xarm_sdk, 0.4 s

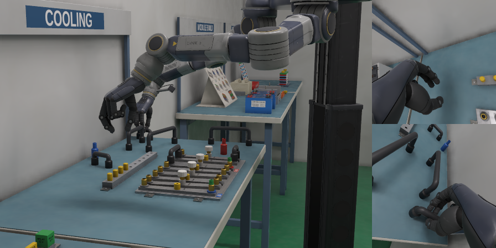R 449 -569 46, 0 0 -100, 69 72 0, 14, tips 15 30 125, 23 59 125, 6 59 126, -10 40 66, -21 40 59. L 622 186 198, 0 0 -100, -100 1 0, 26, tips 15 -26 124, 24 -67 126, 7 -68 126, -9 -40 65, -22 -38 59. Base. Camera 743 1504 440, -22 -96 -18, -97 22 0
right.set_servo_cartesian([448.9, -568.9, 45.5, -179.7, 0.1, 136.1])
right.set_gripper_position(123)
right.move_thumb(14.7, 30.2, 124.7)
right.move_index(23.5, 59.0, 125.5)
right.move_middle(6.2, 59.2, 125.6)
right.move_ring(-9.8, 40.0, 65.8)
right.move_little(-21.2, 39.5, 59.1)
left.set_servo_cartesian([622.2, 185.9, 197.7, -179.8, 0.3, -90.4])
left.set_gripper_position(234)
left.move_thumb(15.1, -25.9, 124.4)
left.move_index(24.0, -67.0, 125.7)
left.move_middle(6.8, -67.5, 125.5)
left.move_ring(-9.5, -39.9, 65.4)
left.move_little(-21.5, -38.5, 59.2)
base.move(0.0, 0.0, 0.0)

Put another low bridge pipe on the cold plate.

right.set_servo_cartesian([448.3, -569.2, 65.2, -179.7, 0.1, 136.1])
right.set_gripper_position(0)
right.move_thumb(15.7, 40.2, 122.7)
right.move_index(22.8, 54.1, 123.8)
right.move_middle(6.3, 57.2, 123.5)
right.move_ring(-9.8, 40.0, 61.2)
right.move_little(-21.2, 39.5, 56.1)
left.set_servo_cartesian([622.4, 185.5, 197.7, -179.8, 0.3, -90.5])
left.move_thumb(15.3, -26.7, 124.4)
left.move_middle(6.8, -67.6, 125.5)
left.move_ring(-9.5, -39.9, 65.2)
left.move_little(-21.2, -38.4, 58.7)
base.move(0.1, 0.0, 0.0)
